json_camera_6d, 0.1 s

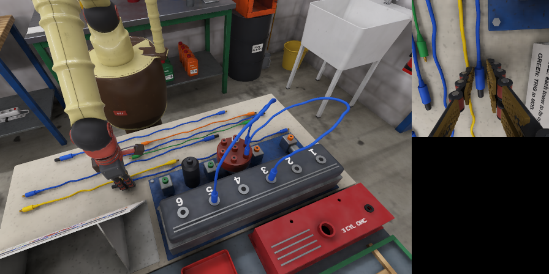R -264 145 717, -3 55 83, 36 78 -51, 22. Base. Camera 659, -2 -65 -76
{"arm": {"position": [-0.264, 0.145, 0.717], "rotation": [0.934, -0.282, 0.219, 0.357, 0.784, -0.508], "gripper": 0.022}, "base": [0.000, 0.000, 0.000]}

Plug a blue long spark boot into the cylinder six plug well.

{"arm": {"position": [-0.264, 0.147, 0.720], "rotation": [0.934, -0.282, 0.219, 0.357, 0.783, -0.510], "gripper": 0.022}, "base": [0.000, 0.000, 0.000]}
